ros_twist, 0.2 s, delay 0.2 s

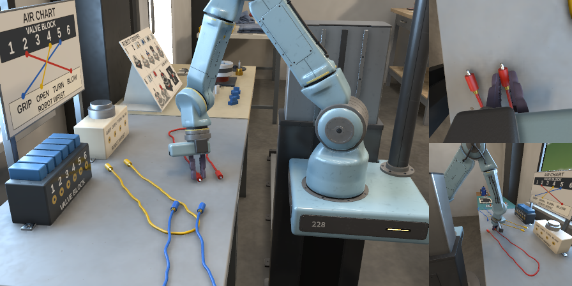R 68 -348 15, 29 12 -95, 37 -93 0, 13. Camera 1095 -186 524, -92 -11 -38, -12 99 0

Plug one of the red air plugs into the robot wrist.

twist: {linear: {x: -0.025, y: -0.028, z: 0.129}, angular: {x: 0.00, y: 0.00, z: -0.57}}
gripper: {position: 0.000}
